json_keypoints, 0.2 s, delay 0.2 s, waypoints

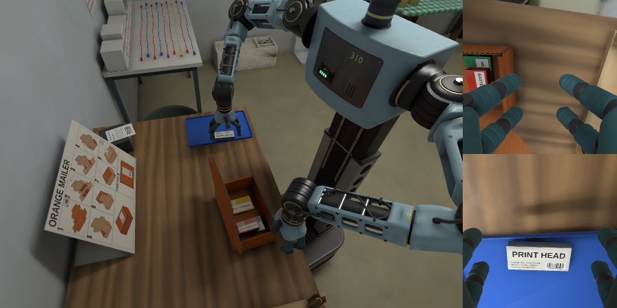R 306 -325 71, 0 0 -100, 95 -32 0, 106, tips 19 -61 131, 19 61 131, -19 61 131, -19 -61 131. L 400 216 171, 0 0 -100, 17 99 0, 35, tips 19 25 131, 19 -25 131, -19 -25 131, -19 25 131. Base. Camera 680 408 897, -31 -57 -76, -88 48 0
{"right": {"points": [306.6, -325.5, 191.4, 246.8, -305.2, 71.5, 366.2, -344.9, 71.3], "thumb": [19.1, -60.8, 130.7], "index": [18.6, 61.2, 130.7], "middle": [-18.6, 60.9, 131.1], "ring": [-18.6, -60.8, 131.1]}, "left": {"points": [400.6, 216.0, 290.7, 405.0, 243.2, 170.8, 395.9, 189.4, 170.7], "thumb": [18.5, 25.4, 131.3], "index": [18.6, -25.3, 130.9], "middle": [-18.6, -25.2, 131.2], "ring": [-18.6, 25.2, 131.2]}, "base": [0.0, 0.0, 0.000]}

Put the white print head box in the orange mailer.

{"right": {"points": [285.1, -379.2, 165.3, 226.2, -357.0, 45.2, 344.7, -401.3, 45.5], "thumb": [19.1, -60.5, 131.0], "index": [18.6, 60.9, 130.8], "middle": [-18.6, 62.1, 130.7], "ring": [-18.6, -61.2, 131.2]}, "left": {"points": [401.0, 216.0, 290.9, 404.6, 242.7, 170.9, 396.0, 189.1, 170.9], "thumb": [18.5, 25.4, 131.7], "index": [18.6, -26.0, 131.4], "middle": [-18.6, -25.1, 131.5], "ring": [-18.6, 25.9, 131.4]}, "base": [0.1, -0.2, 0.001]}
